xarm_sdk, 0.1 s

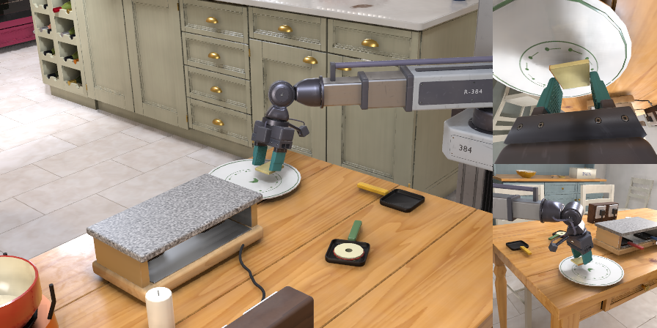R 506 -409 817, 34 0 -94, 1 100 0, 48. Base. Camera 1756 731 1568, -66 -64 -41, -68 73 -4
arm.set_servo_cartesian([506.1, -408.8, 817.0, 179.9, 19.6, 179.5])
arm.set_gripper_position(437)
base.move(0.0, 0.0, 0.0)

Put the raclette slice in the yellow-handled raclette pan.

arm.set_servo_cartesian([506.1, -408.8, 817.1, 179.8, 19.6, 179.5])
arm.set_gripper_position(430)
base.move(0.0, 7.4, 0.0)
